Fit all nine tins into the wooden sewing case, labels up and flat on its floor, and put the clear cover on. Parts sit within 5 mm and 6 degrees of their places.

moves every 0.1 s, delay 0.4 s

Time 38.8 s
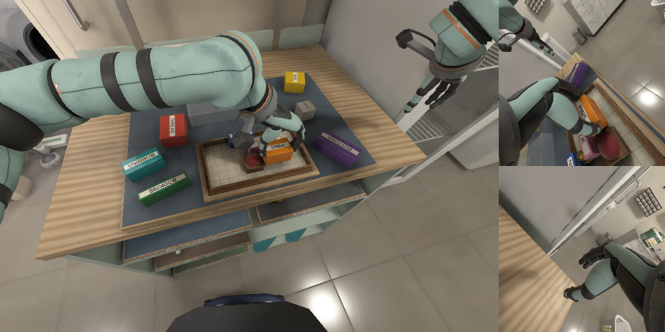C557 R601575341500600500594500535052t512507605i517571605m504572606e618519269 L520583312499600500404499472054t513496604i517429605m503429605e426545291 E497539

L497503500
L498503499
L499503499
L499502499
hold
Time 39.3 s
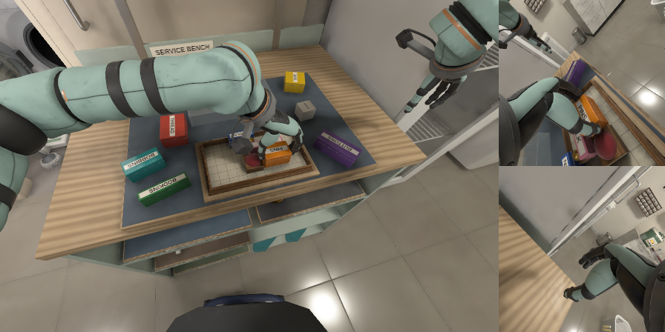C557 R601575341500600500594500535052t512507605i517571605m504572606e618519269 L519586313499600499404499472054t513496604i517429605m503429605e426547291 E497539

hold
R499498499 L499501499t500490500i501507500m500503500
L500500499t500498500i500502500m500501500
Lt500501500i500499500m500499500
Lt500501500i499499500m500499500
L499499499t500502500i500498500m500498500
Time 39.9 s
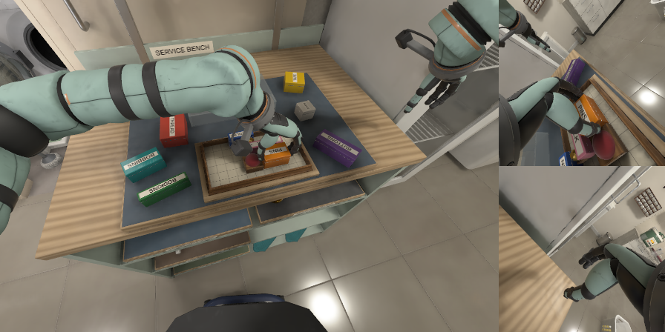C557 R601575341500600500594500535052t512507605i517571605m504572606e618520269 L519587313498600500404498472054t513496604i517429605m503429605e426547291 E497539

L499498499t500503500i500498500m500498500
L500492499t500505500i500497500m500496500
L502485500500498500500t500499500i500501500m501500500
L510483501500493500500t500491500i500505500m501503500
L520485502500489500500t500484500i500509500m500506500
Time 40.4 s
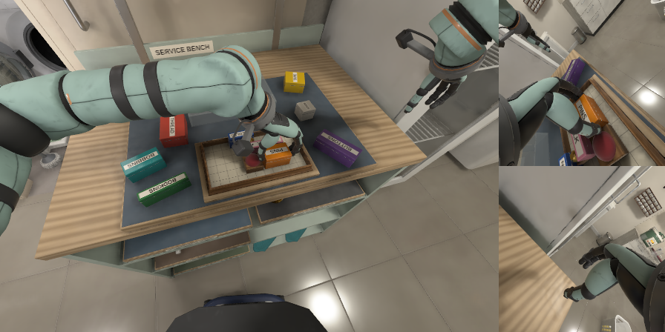C557 R601575341500600500594500535052t512507605i517571605m504572606e618520269 L520587313498600500404498472058t513497604i517426605m503426605e426547291 E497539

L531489504501487499500t500497500i500501500m500502500
L539493506501485499500
L542497507501485499500t500505500
L544500506501485499500
L543502506501485499500
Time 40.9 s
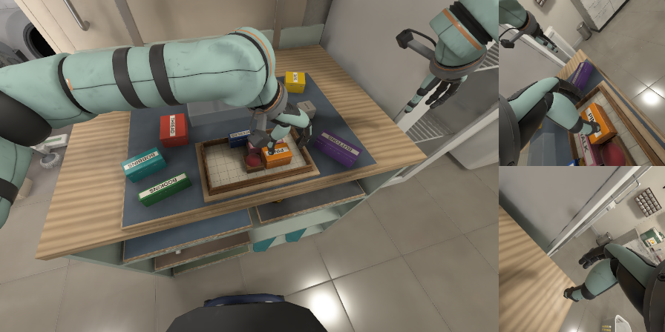C557 R601575341500600500594500535052t512507605i517571605m504572606e618520269 L526581314498600499408498460047t513489605i517431605m504428605e435541293 E497539

L541502506501485499500
L533503505501486499500
L524503503501487499500
L513502501502491499500
L505500500
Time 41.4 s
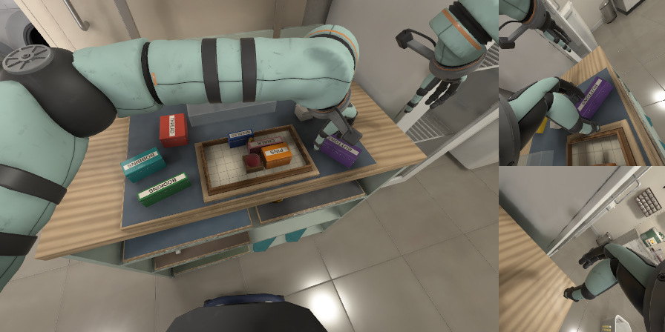C557 R601575341500600500594500535052t512507605i517571605m504572606e618519269 L550581319499600498423498436053t513493605i517428605m504428605e462537291 E497539

hold
hold
hold
L499503498
L499507498500499500500t500497500i500503500m500503500
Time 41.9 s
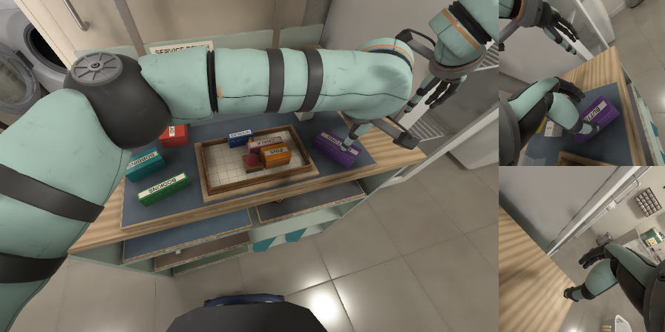C557 R601575341500600500594500535052t512507605i517571605m504572606e618519269 L560583321500600500434500424053t513493605i517428605m504428605e471537289 E497539

L500511499t500495500i500505500m500505500
L500514499i500505500m500505500
L500511499t500496500i500505500m500505500
L500507499t500496500i500505500m500505500
Lt500501500i500505500m500505500
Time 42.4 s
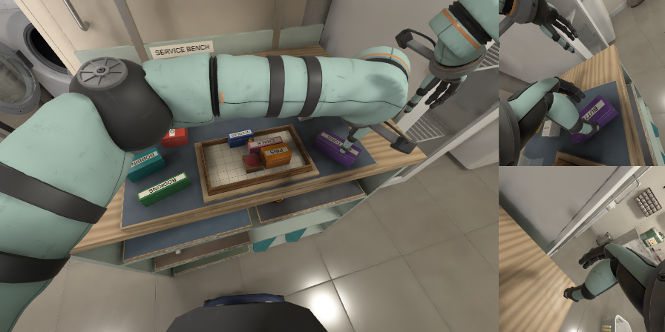C557 R601575341500600500594500535052t512507605i517571605m504572606e618519269 L560586321500600500435500424048t513491605i517431605m504430605e471539289 E497539

L499499498i500505500m500505500
Li500505500m500505500
L499498499500499500500i500505500m500505500
Lt500499500i500501500m499500500
Lt500492499i500502499m500500499
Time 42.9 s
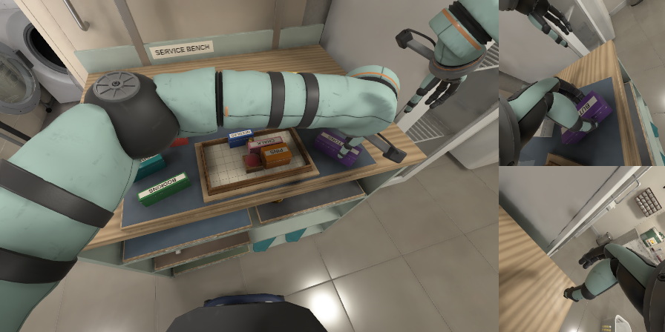C557 R601575341500600500594500535052t512507605i517571605m504572606e618519269 L560591321500600500435500424039t513489605i517438605m504438605e471541289 E497539

Lt501486498i500505498m500502499
Lt501483498i500509498m500505499
Lt501485498m500505499
L498493499t501485498i500511498m500506499
L496487499501498500500
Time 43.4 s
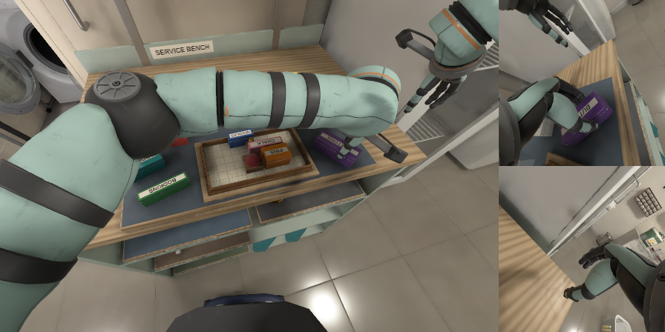C557 R601575341500600500594500535052t512507605i517571605m504572606e618519269 L560591321500600500436499423036t513488604i517440605m503440605e472541289 E497539

L492483501501492499500m500506498
L488482503500487499500e497484499
L482482504500484500500
L477484506500483501500
L474485507500483500500
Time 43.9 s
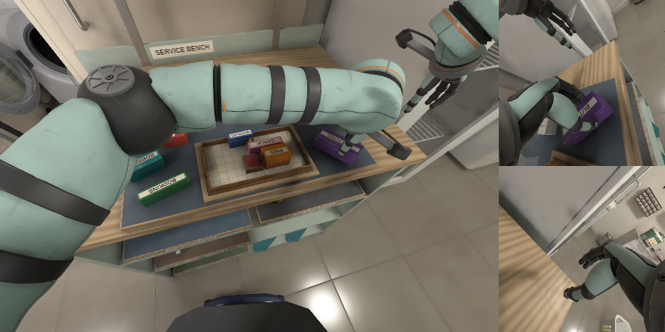C557 R601575341500600500594500535052t512507605i517571605m504572606e618519269 L559586321500600500440501420034t513487605i518441605m503440605e470538289 E497539

L473486508500483500500
L473488508500483500500
L474489508500483500500
L474492508500483501500
L474493507500483501500
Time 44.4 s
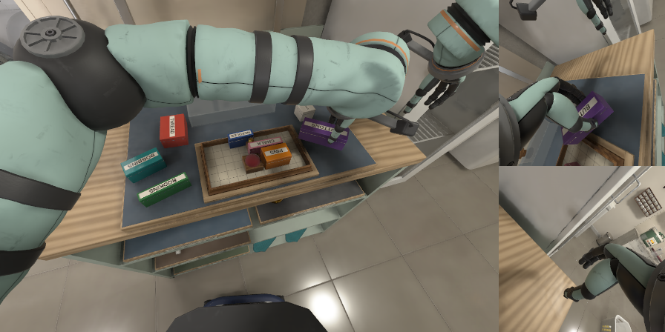C557 R601576341500600500594500535052t512507605i517571605m504572606e618520269 L547579325501600500468501405034t513488605i518441605m503441605e465528289 E497539

L473495508500483501500
L473497508500483500500
L476500507500483500500
L480502505500484501500
L486504503500487501500
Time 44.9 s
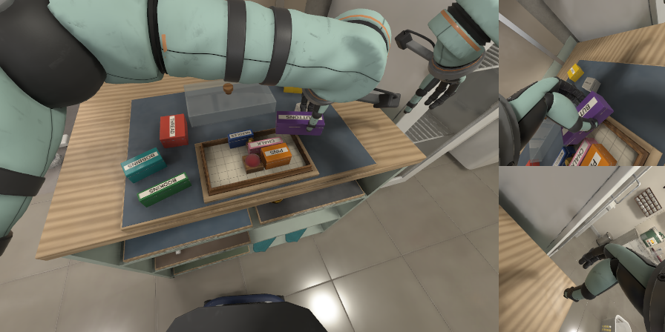C557 R601576341500600500594500535052t512507605i517571605m504572606e618520269 L533576330501600501500501400034t513488605i518441605m503441605e459522288 E497539

L491505502500490500500
L495503500
hold
L499499499
hold
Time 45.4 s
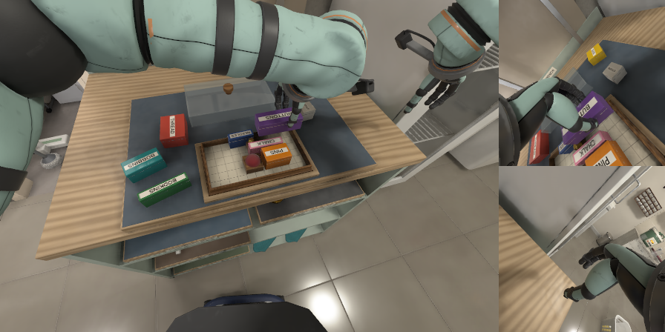C557 R601576341500600500594500535052t512507605i517571605m504572606e618520269 L523578333501600501527501404034t513488605i518441605m503441605e458520288 E497539

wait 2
L499499498499500501500
L500500498498500503500
L500501499498500504500
L500502499499500504500
L500503499499500504500
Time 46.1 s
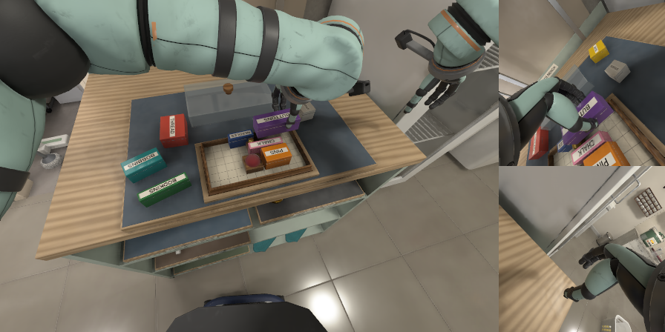C557 R601576341500600500594500535052t512507605i517571605m504572606e618520269 L523579333500600500528500404034t513488605i518441605m503441605e459520288 E497539

L501504499499500504500
L500503498
L498503497500500501500
L497503496
L498503497
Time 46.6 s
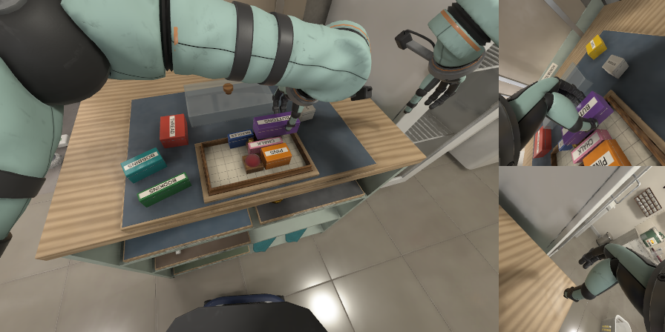C557 R601576341500600500594500535052t512507605i517571605m504572606e618520269 L523581333492600497528499404034t513488605i518441605m503441605e463522287 E497539

L499503498
L500503499
L500503499
L499503499
L499503499
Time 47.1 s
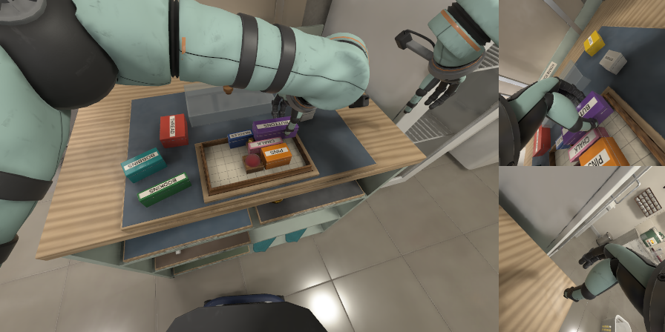C557 R601575341500600500594500535052t512507605i517571605m504572606e618520269 L523584332491600497528499404034t513488605i518441605m503441605e464523288 E497539

L498503498500500498500
L497503498501500496500
L497502498501500496500
L498502499501500497500
L499501499
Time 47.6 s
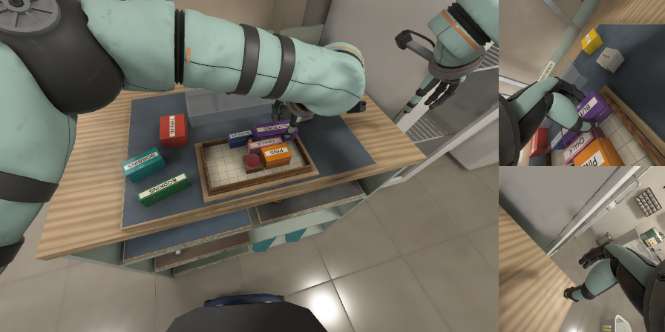C557 R601576341500600500594500535052t512507605i517571605m504572606e618520269 L523587332492600497528499404034t513488605i518441605m503441605e463524288 E497539

hold
hold
L499500499t500489499i499506499m500504499
Lt500498500i500502500m500501500
Lt500501500i500499500m500499500
